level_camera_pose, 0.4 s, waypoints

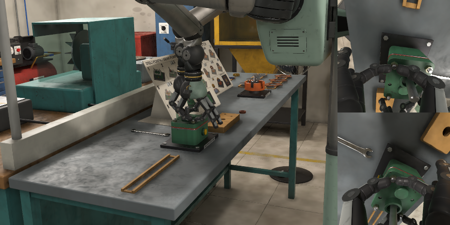R 51 416 1595, 0 100 1, 100 0 9, 7, tips 0 -14 129, 23 85 142, 0 11 130, -23 86 142. L 71 417 1476, -1 100 0, -93 -1 38, 7, tips 0 14 129, 23 -85 141, 0 -11 130, -23 -88 140. Base. Camera 511, -1 25 97, 100 4 0
R513604649500600501600500509007t500500500i500500500m500500500r500500500 L518604619499600500407499538007t500500500i500500500m500500500r500500500 B500500500

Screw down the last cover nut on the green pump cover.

R513604649500600501597500523006r500500501 L518605619499600500403499524005
